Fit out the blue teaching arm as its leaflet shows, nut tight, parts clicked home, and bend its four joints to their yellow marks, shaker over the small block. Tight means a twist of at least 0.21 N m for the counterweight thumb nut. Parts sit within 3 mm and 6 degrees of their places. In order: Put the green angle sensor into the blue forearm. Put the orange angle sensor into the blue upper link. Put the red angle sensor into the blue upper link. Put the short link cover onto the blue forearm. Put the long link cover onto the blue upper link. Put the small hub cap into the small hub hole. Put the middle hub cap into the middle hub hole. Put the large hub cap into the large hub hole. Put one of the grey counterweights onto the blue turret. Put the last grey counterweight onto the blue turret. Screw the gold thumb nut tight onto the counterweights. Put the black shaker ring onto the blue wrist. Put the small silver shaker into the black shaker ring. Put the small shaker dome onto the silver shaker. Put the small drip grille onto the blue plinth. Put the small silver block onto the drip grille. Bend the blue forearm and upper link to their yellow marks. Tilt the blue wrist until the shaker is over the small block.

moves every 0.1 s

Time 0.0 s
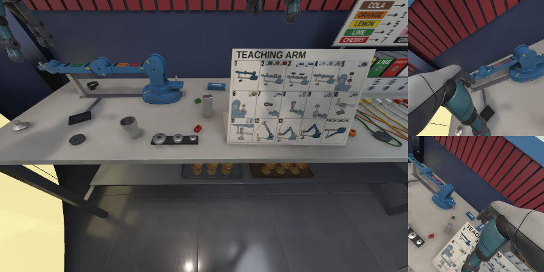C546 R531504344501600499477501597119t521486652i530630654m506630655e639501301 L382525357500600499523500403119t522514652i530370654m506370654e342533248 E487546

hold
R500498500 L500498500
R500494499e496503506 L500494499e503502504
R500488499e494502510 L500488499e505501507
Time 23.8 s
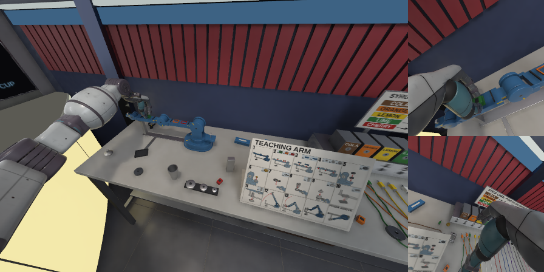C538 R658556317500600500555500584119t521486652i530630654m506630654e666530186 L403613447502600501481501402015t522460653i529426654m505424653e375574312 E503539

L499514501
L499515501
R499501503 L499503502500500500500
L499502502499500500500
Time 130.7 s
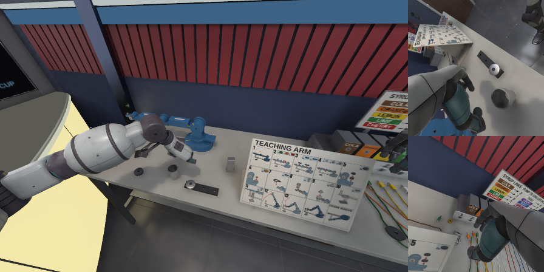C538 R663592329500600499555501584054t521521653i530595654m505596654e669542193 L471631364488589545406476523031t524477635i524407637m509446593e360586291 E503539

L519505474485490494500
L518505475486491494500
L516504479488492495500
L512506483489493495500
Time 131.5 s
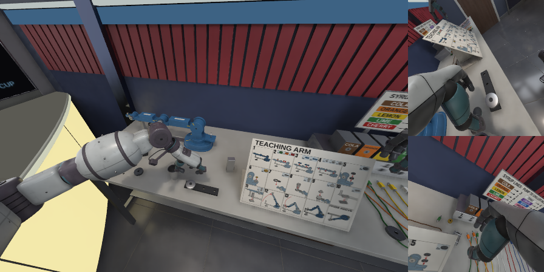C538 R663592329500600499555501584054t521521653i530595654m505596654e668542193 L482638349495599510400495506031t524477635i524407637m509446593e363593290 E503539

L500525500491494496500
L499528501493495497500e501509494
L499523501496497498500
L500511500
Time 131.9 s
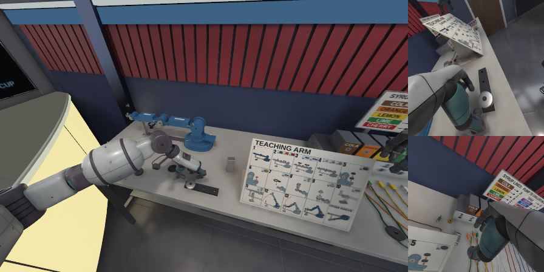C538 R663592329500600499555501584054t521521653i530595654m505596654e669542193 L482648348499600499400499499031t524477635i524407637m509446593e364597288 E503539

hold
L500500500
hold
L500503497
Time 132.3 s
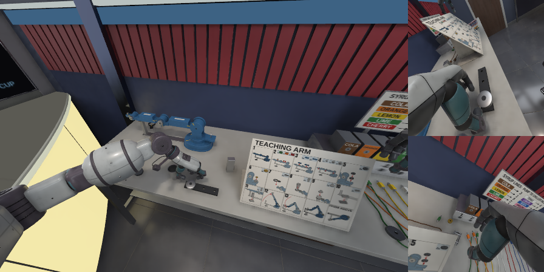C538 R663592329500600499555501584054t521521653i530595654m505596654e668542193 L482649348500600499400500499031t524477635i524407637m509446593e364597288 E503539

L500506491500501500500
L500508488
L500508490
L500509494
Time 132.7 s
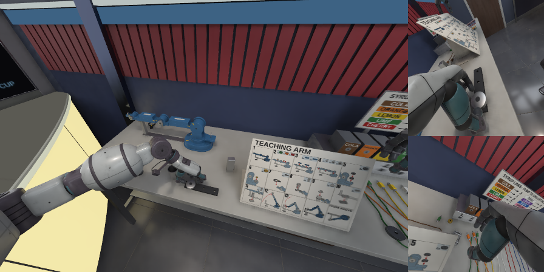C538 R663592329500600499555501584054t521521653i530595654m505596654e669542193 L482652344500600499400500500031t524477635i524407637m509446593e363598286 E503539

L500511497
L500508498
L500504499
hold
Lt500498498i500502498
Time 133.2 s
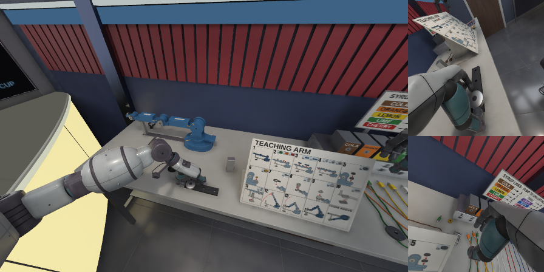C538 R663592329500600499555501584054t521521653i530595654m505596654e668542193 L482655344500600499400500500031t524477635i524407637m509446593e363600285 E503539

Lt500495498i501505498
Lt500495499
Li500504500
Lt500500501
Lt501496500i501506498m500500497
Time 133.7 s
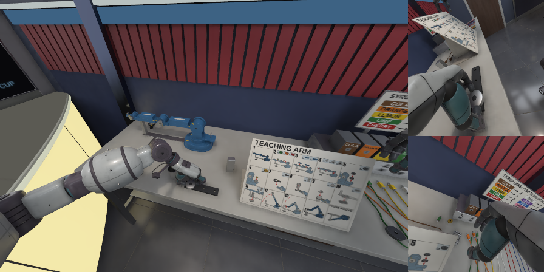C538 R663592329500600499555501584054t521521653i530595654m505596654e669542193 L482655344500600499400500500025t524474634i525411636m509446593e363600285 E503539

Lt501491498i502510496m500501496
Lt501490497m500501496
Lt501488496i502511497m500500496
Lm500500496
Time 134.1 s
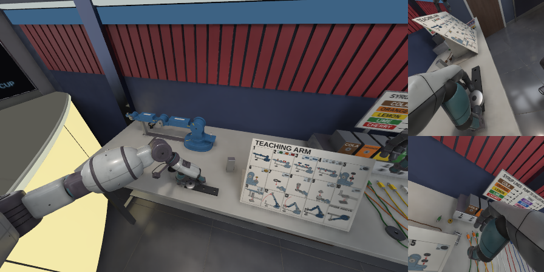C538 R663592329500600499555501584054t521521653i530595654m505596654e669542193 L482655344500600499400500500023t524473633i525412634m509447588e363600285 E503539

Lm500500496
Lm500500496
hold
L500497500501500500500m500500496
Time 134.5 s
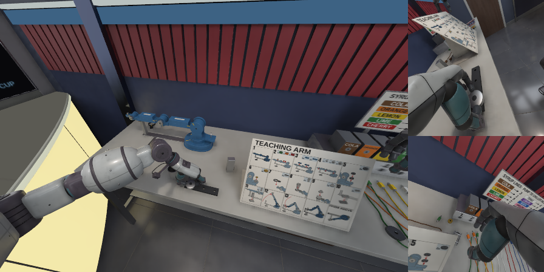C538 R663592329500600499555501584054t521521653i530595654m505596654e668542193 L482655344500600499400500500023t524473633i526412635m509446583e363600285 E503539

L499485500503501500500
L497472501507502500500
L495466502512503500500m500498498
L493467503516504500500
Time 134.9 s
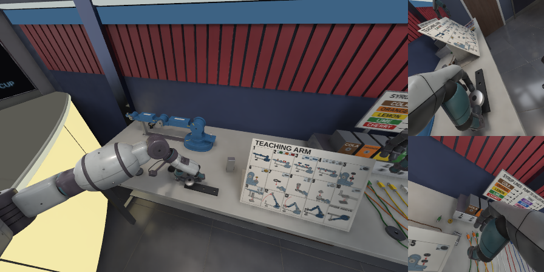C538 R663592329500600499555501584054t521521653i530595654m505596654e668542193 L481646344500600509400500503023t524473633i526412635m509446580e360596284 E503539

L494472506518505500500
L496476511519505500500
L499482517519505500500
L500486522519505500500e495494497
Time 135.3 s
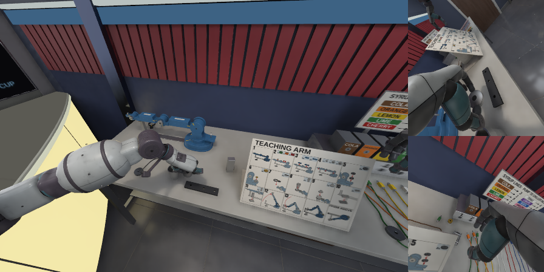C538 R663592329500600499555501584054t521521653i530595654m505596654e669542193 L479635350501594535400498509024t524473633i526412635m509444579e356592282 E503539

L502491526519505500500e498497499
L503492528519505500500
L503494529519505500500
L503493529520505499500
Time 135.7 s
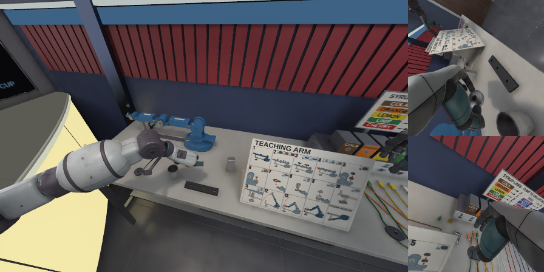C538 R663592329500600499555501584054t521521653i530595654m505596654e668542193 L480632362505581558401495516024t524473633i526412635m509444579e356592282 E503539

L503494529520505499500
L503494529520504500500
L503494530520504500500
L502495530520505500500
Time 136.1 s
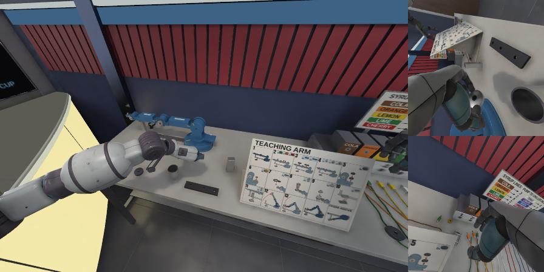C538 R663592329500600499555501584054t521521653i530595654m505596654e669542193 L482628375510562578403490520024t524473633i526412635m509444579e357594281 E503539

L502495531520505500500
L502495530520505500500
L503495530519505500500
L503495531519505500500
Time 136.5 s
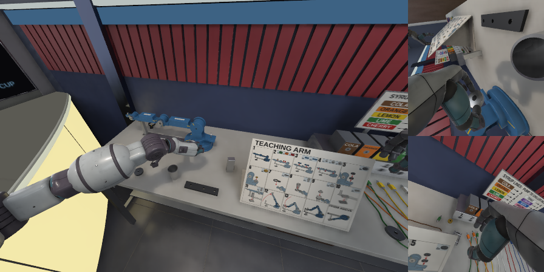C538 R663592329500600499555501584054t521521653i530595654m505596654e669542193 L483625389516539591404484524024t524473633i526412635m509444579e358596282 E503539

L503495532520505500500
L502496531520504500500
L502496531519504499500
L503496529517504500500
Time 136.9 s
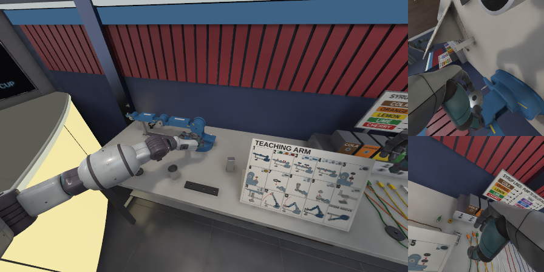C538 R663592329500600499555501584054t521521653i530595654m505596654e669542193 L485621402522513597406478525024t524473633i526412635m509444579e361597285 E503539

L503496529513503500500
L504498524508502500500
L503500515
hold
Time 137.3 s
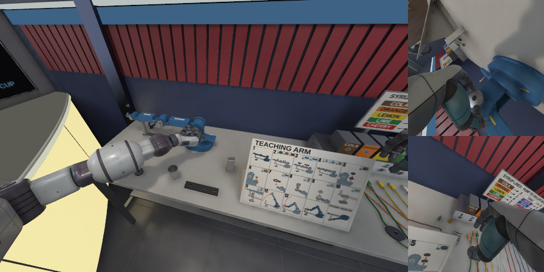C538 R663592329500600499555501584054t521521653i530595654m505596654e668542193 L486620411525501597406474524024t524473633i526412635m509444579e364594291 E503539

hold
hold
hold
hold
